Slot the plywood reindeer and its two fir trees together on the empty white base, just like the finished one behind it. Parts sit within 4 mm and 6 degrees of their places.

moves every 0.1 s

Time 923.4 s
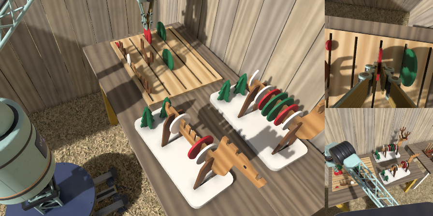C550 R480685571500600500589500545007e427537487

R500486500
R500489500
R500494500
hold
R500500500
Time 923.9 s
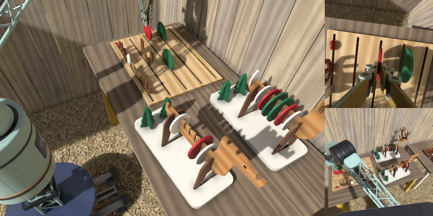C550 R480680571500600500589500545007e426534485

hold
hold
R500492499
R500483497
R501472491
R503468484500501500500
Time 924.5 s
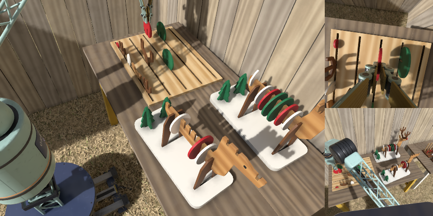C550 R480673568501600500589499545007e425530483

R506466472500504500500
R509467461499507501500
R510472452499509501500
R511477448499510501500
R511482446498510501500
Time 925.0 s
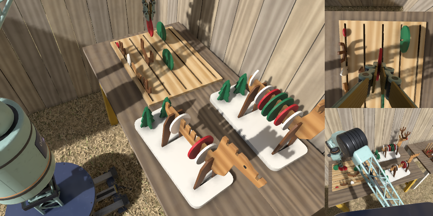C550 R485659548501600502594498533007e424512466

R511485446498511501500
R511487445498512501500
R512487444498512501500
R512487444498512501500
R512487444498512501500
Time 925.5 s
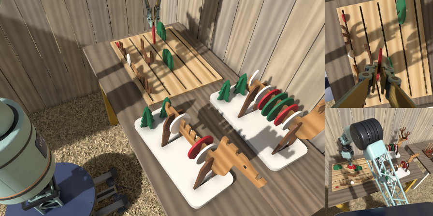C550 R491651520500600502599499513007e425498448

R512488444498513501500
R512488444498513500500
R512488444498513500500
R512487444497514500500
R512487444498514501500
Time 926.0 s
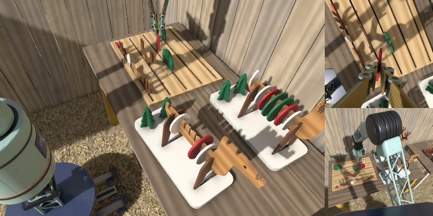C550 R498644488501600502599500486007e425487429

R512488444498514501500
R512488444498513501500
R512488445498513500500
R512488444498514500500
R512487444498514500500
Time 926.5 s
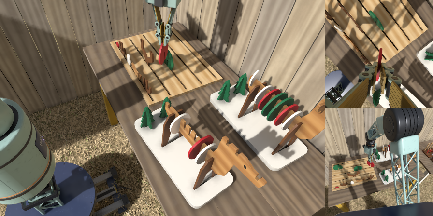C550 R504638459500600502593501463007e424480412

R512488444498514501500
R512488444498513500500
R512488444497513500500
R512487444497513500500
R513487444498513500500
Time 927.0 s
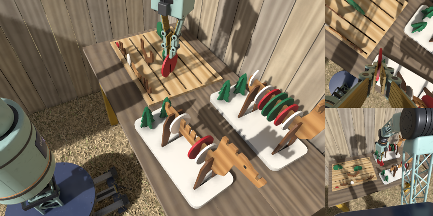C550 R510631430500600502581501442007e423475396

R513488443498513500500
R512488444498512500500
R512487444498512500500
R512488444498512500500
R513489444498511500500
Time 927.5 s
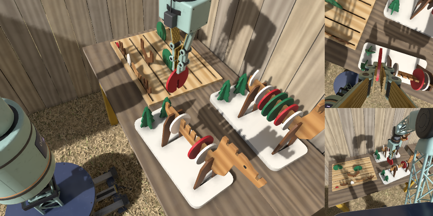C550 R516625400500600502566502425007e421472382

R513492444498511500500
R512496444498510500500
R511503448498508500500
R510510457498506500500
R508518470
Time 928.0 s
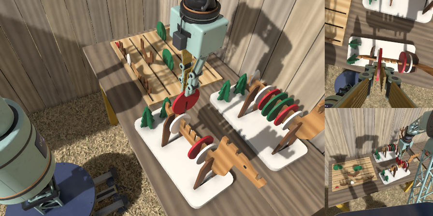C550 R522626375499600502555502416007e425473370

R505522481
R503520491
R501514497
R500507500
R500502500
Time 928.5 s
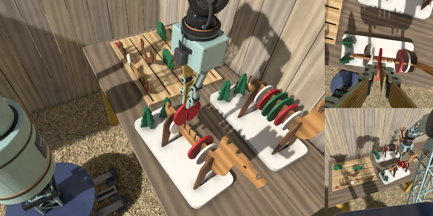C550 R523633371500600500555500416007e430476369

hold
hold
R500503500
R501506500
R501511500
R500513500
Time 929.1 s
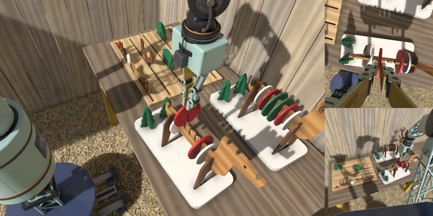C550 R523636371499600500555501416007e432477369

R500517500
R500520500
R500522500
R500522500
R500521500
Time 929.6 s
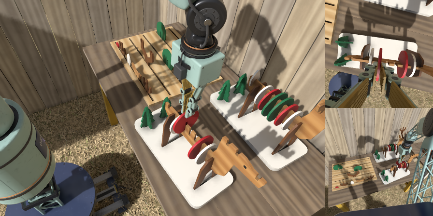C550 R523646371499600501555501416007e438480369

R500521500
R500520500
R500518500
R500514500
R500509500
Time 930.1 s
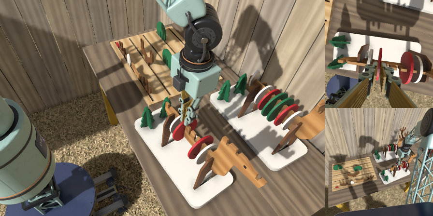C550 R523656371500600501555501416007e444484369

R499504500
hold
hold
hold
R501500500500500500510
R501500500500500500508
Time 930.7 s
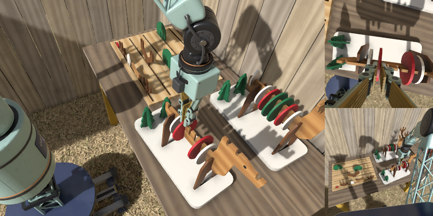C550 R523657371500600500555501416007e444485369

hold
hold
hold
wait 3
R500495500
R500490500
